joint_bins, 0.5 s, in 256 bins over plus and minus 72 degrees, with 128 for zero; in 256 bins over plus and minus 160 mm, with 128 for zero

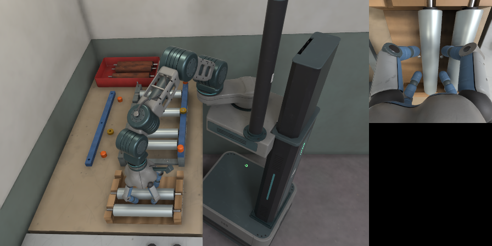R joints -42 -54 45 74 0 61 16, 139 586 52, 0 0 -100, 19 98 0, 69, tips 0 -44 158, 45 0 158, 0 44 157, -44 0 157. Torso joints 589. Base. Camera -333 914 933, 45 -54 -71, -80 -60 -5

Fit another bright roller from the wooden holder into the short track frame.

128 128 130 129 128 126 128 101 128 132 128 124 128 128 128 125 129 131 128 129 128 128 128 128
